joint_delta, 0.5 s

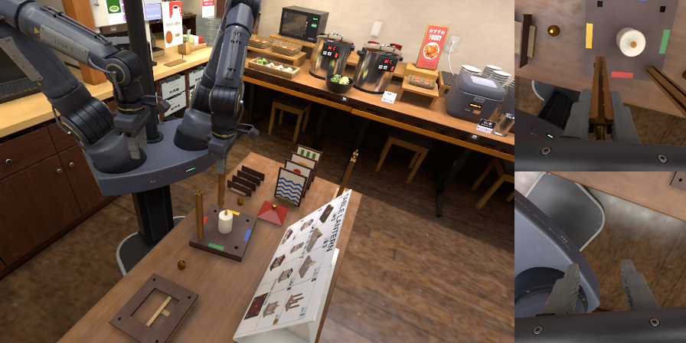R joints -17 -5 20 129 -15 68 -5, 241 -121 312, 0 1 -100, 76 -66 0, 42. L joints -30 21 -3 118 -21 53 79, 346 88 240, 0 0 -100, 59 -81 -1, 17. Torso joints 584. Base. Camera 928 -292 772, -59 53 -61, 60 79 11

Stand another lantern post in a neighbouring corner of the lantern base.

L468519510505504488551483 B500500500
